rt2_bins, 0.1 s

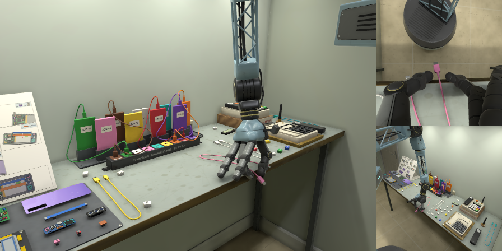R 399 294 821, -32 -7 -95, -52 85 11, 27, tips 0 -26 172, 30 123 158, 0 24 174, -30 128 154. Base. Camera -398 589 1231, 95 -9 -29, -9 -100 0

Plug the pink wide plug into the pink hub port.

0 128 128 128 128 128 128 204 128 126 129 128 128 128 128 123 128 128 128 128 128 128 128
